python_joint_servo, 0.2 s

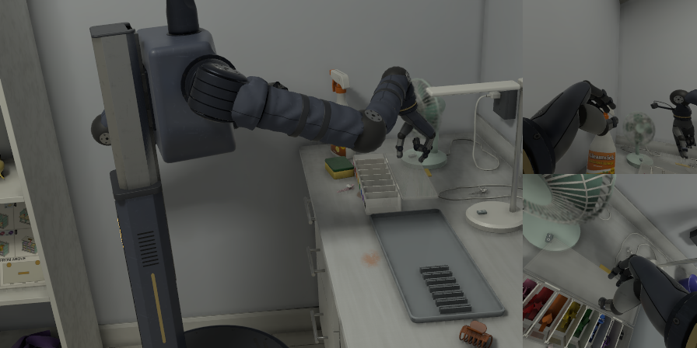R joints 66 9 -68 69 42 -90 70, 620 -18 97, -27 8 -96, 91 -29 -28, 28, tips 15 17 124, 15 76 125, 6 44 75, -9 40 66, -21 39 60. L joints -50 20 8 137 24 27 27, 354 242 231, 89 -43 -13, -32 -40 -86, 15, tips 15 -32 124, 21 -62 125, 4 -62 125, -13 -62 121, -28 -64 109. Torso joints 661. Base. Camera -164 -1438 753, 23 89 -39, 96 -28 -8
right.servo_j([1.158, 0.151, -1.187, 1.197, 0.731, -1.574, 1.223])
right.gripper.move(0.028)
right.move_thumb(0.015, 0.017, 0.124)
right.move_index(0.015, 0.076, 0.125)
right.move_middle(0.006, 0.044, 0.075)
right.move_ring(-0.009, 0.040, 0.066)
right.move_little(-0.021, 0.039, 0.060)
left.servo_j([-0.872, 0.345, 0.135, 2.391, 0.426, 0.478, 0.467])
left.gripper.move(0.015)
left.move_thumb(0.015, -0.032, 0.124)
left.move_index(0.021, -0.062, 0.125)
left.move_middle(0.004, -0.062, 0.125)
left.move_ring(-0.013, -0.062, 0.121)
left.move_little(-0.028, -0.064, 0.109)
torso.move(0.661)
base.move(0.000, 0.000, 0.000)

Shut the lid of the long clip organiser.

right.servo_j([1.211, 0.063, -1.140, 0.900, 0.816, -1.516, 1.046])
right.move_little(-0.021, 0.039, 0.059)
left.servo_j([-0.873, 0.347, 0.136, 2.391, 0.426, 0.480, 0.468])
base.move(0.000, 0.000, -0.001)
